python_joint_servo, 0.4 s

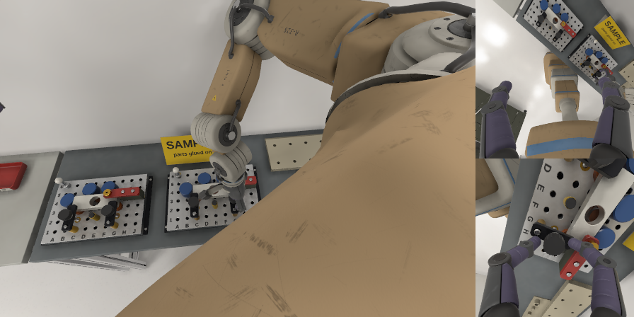R joints 77 22 -131 118 -53 -31 -159, 219 -215 89, 0 -1 -100, 94 -35 0, 40, tips 0 -29 147, 0 28 147. L joints 147 -10 -135 73 -52 68 -97, 402 77 527, 0 0 -100, 0 -100 0, 126, tips 0 75 146, 0 -74 147. Torso joints 669. Base. Head -49 60. Camera 59 -51 721, 33 -37 -87, -75 -66 0
right.servo_j([1.352, 0.386, -2.279, 2.063, -0.932, -0.535, -2.777])
right.gripper.move(0.040)
right.move_thumb(0.000, -0.029, 0.147)
right.move_index(0.000, 0.028, 0.147)
left.servo_j([2.563, -0.168, -2.348, 1.281, -0.914, 1.190, -1.686])
left.gripper.move(0.126)
left.move_thumb(0.000, 0.075, 0.146)
left.move_index(0.000, -0.074, 0.147)
torso.move(0.669)
base.move(0.000, 0.000, 0.000)
head.move(-0.852, 1.049)

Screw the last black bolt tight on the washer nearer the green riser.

right.servo_j([1.349, 0.390, -2.281, 2.065, -0.924, -0.542, -2.789])
right.gripper.move(0.030)
right.move_thumb(0.000, -0.023, 0.147)
right.move_index(0.000, 0.022, 0.147)
